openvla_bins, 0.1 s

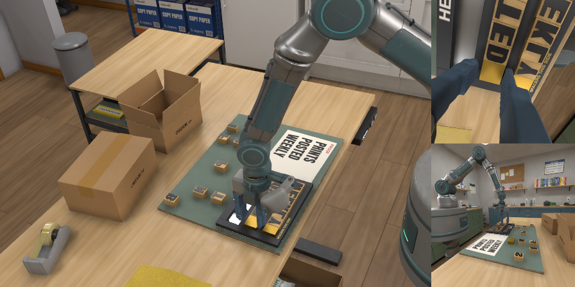R 113 199 1242, 10 78 62, 86 25 -45, 40. Base. Camera 982, -10 -78 -62

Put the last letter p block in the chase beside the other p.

126 121 131 128 128 128 113 128 128 128
